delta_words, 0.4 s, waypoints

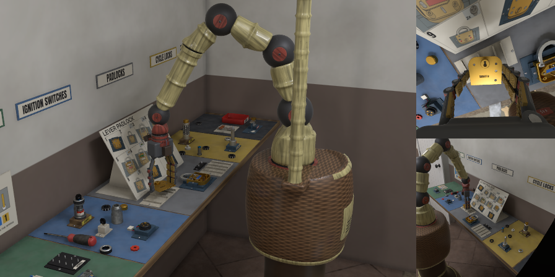R -182 829 1812, 1 100 -1, 70 0 71, 83. Base. Camera 892, 0 34 94, 100 0 0

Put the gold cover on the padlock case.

R right 36 away 36 cw 42 tipright 1 close 9 B500500500
